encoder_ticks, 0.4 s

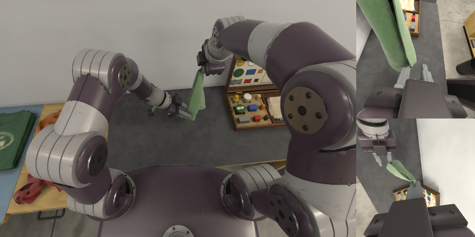R joints -13 -15 40 91 -1 39 -85, 462 -97 394, 42 9 -90, 89 13 43, 2. L joints -12 14 53 88 79 45 -146, 403 -41 195, 2 -71 -70, -100 -2 -1, 30. Torso joints 836. Base. Head 0 60. Camera 8 0 834, 50 0 -87, 0 -100 0
1898,1872,2505,3081,2038,2491,1083,2,1914,2207,2651,3051,2943,2561,388,30,836,0,0,2048,2048,2733

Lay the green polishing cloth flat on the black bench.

1898,1873,2505,3080,2038,2492,1083,5,1909,2195,2660,3061,2951,2558,381,30,836,0,0,2048,2047,2733
